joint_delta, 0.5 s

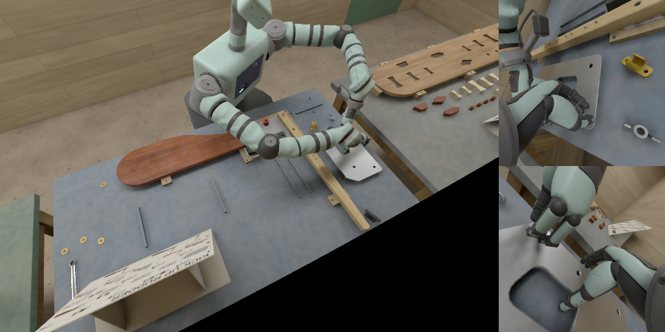R joints 86 26 -66 63 99 -51 2, 631 70 17, 7 13 -99, 48 86 14, 76, tips 13 -6 105, 17 83 106, 3 84 106. L joints 88 56 -74 93 118 -75 4, 539 126 33, -9 24 -97, -31 92 26, 12, tips 13 -27 104, 18 -51 105, 3 -52 105. Torso joints 191. Base. Camera 628 -665 845, -32 41 -85, 81 59 -3

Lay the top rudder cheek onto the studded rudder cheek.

R499500500499500501498483t500509500i500492500m500490500 L500500500499500500500501t500500500i500498501m500499500 B500500500
